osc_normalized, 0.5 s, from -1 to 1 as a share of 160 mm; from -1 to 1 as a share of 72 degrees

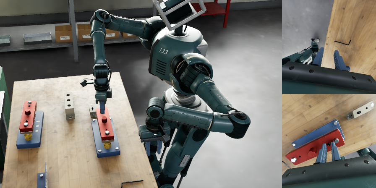R 408 52 127, 0 -1 -100, -33 -94 1, 15. L 296 429 168, 0 -1 -100, 99 -11 0, 32. Base. Camera 703 1416 1154, -28 -78 -56, -95 32 2

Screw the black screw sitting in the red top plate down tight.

[0.003, -0.004, -0.002, 0.001, 0.004, 0.785, 0.73, 0.000, 0.000, 0.000, 0.000, 0.000, 0.000, 0.42, 0.000, 0.000, 0.000]
